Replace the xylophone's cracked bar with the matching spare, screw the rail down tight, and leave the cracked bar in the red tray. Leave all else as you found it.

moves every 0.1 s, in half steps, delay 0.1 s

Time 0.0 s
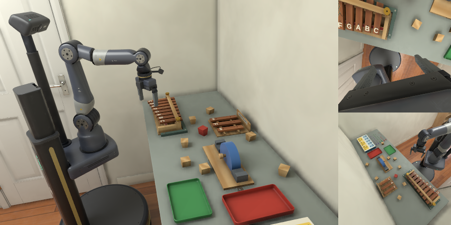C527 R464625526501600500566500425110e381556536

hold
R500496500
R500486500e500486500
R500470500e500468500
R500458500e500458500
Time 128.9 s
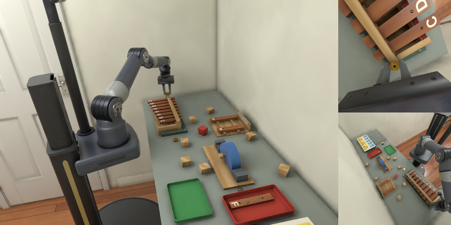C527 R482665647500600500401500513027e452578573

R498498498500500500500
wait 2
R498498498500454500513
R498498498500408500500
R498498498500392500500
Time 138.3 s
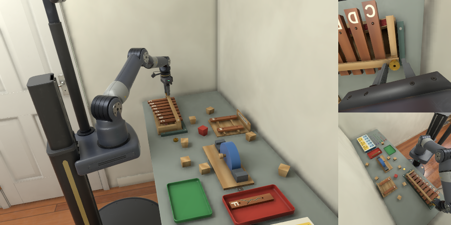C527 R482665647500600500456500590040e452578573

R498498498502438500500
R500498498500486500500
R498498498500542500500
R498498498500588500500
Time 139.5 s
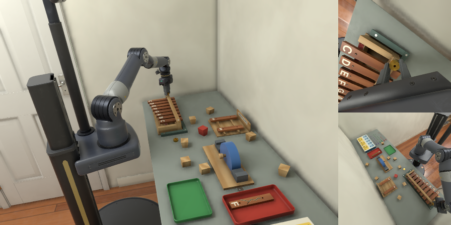C527 R482665647500600500559500581027e452578573

R500498498500610500500
R500498498500608498500
R500498498500608498500
R498498498500608498500
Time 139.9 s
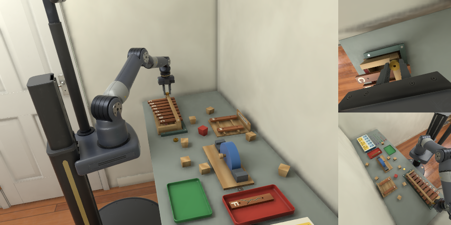C527 R482665647500600500599500510027e452578573

R498498498500610498500
R498498498500610498500
R498498498500610498500
R500498498500610498500
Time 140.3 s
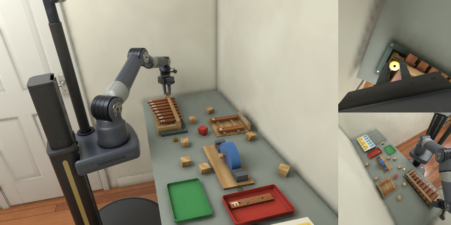C527 R482665647500600500575500434027e452578573

R500498498500610498500
R500498498500610498500
R498498498500610498500
R498498498500610500500
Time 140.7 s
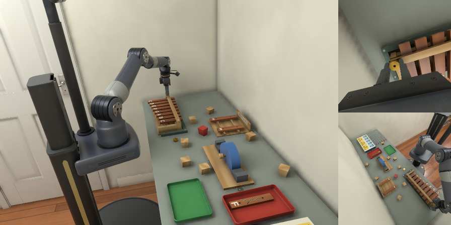C527 R482665647500600500502500400027e452578573

R498498498500612500500
R498498498500608500500
R498498498500608500500
R498498498500610498500
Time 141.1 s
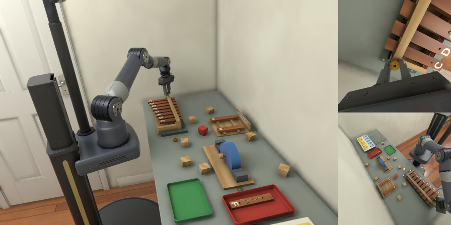C527 R482666647500600500428500430027e452578573

R500498498500610498500
R498498498500602500500
R500498498500564500500
hold
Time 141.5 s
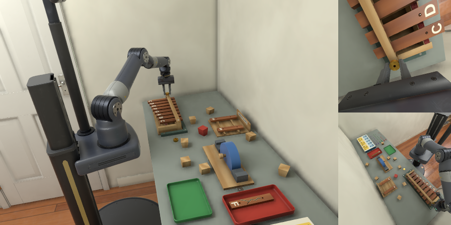C527 R482666647500600500400500503027e452578573

hold
hold
R498498498500454500513
R498498498500408500500
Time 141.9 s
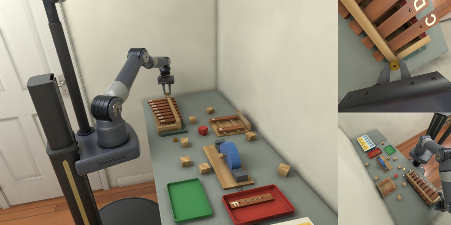C527 R482666647500600500401500513027e452578573

R498498498500392500500
R500498498500392500500
R500496498500390500500
R498498498500390502500
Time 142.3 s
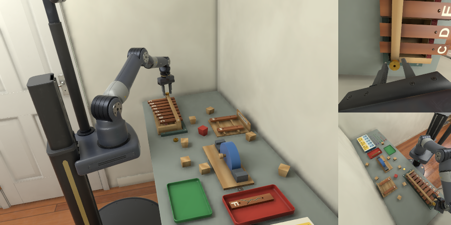C527 R482666647500600500418500443040e452578573

R498498498500388502500
R498498498500392500500
R498498498500392500500
R498498498500390500500
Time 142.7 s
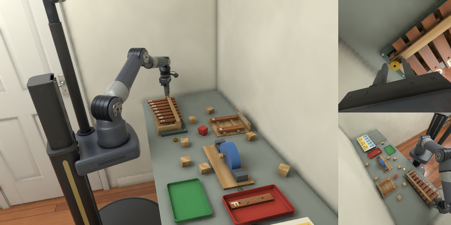C527 R482665647500600500486500401040e452578573

R501498496500390502500
R501496496500390502500
R500498498500390500500
R498498498500390500500
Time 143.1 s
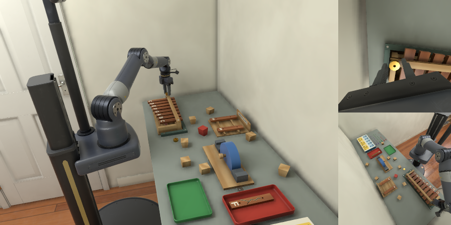C527 R482665647500600500563500423040e452578573

R498498498500390500500
R498498498500390502500
R498498498500388502500
R500498498500390500500
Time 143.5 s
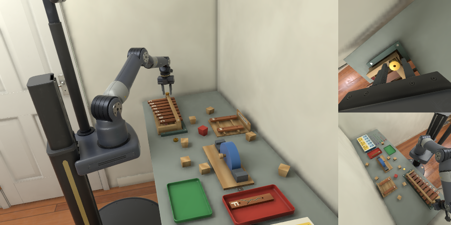C527 R482665647500600500600500495040e452578573

R500498498500392500500
R498498498500392500500
R498498498500390500500
R498496498500400500473
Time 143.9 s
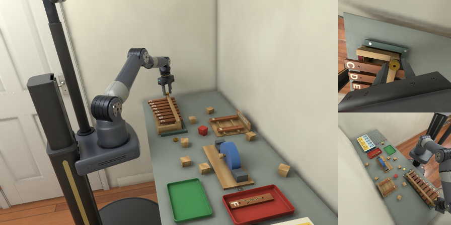C527 R482666647500600500571500570040e452578573

R498498498500436500500
R498498498500484500500
R500498498500542500500
R500498498502586500500
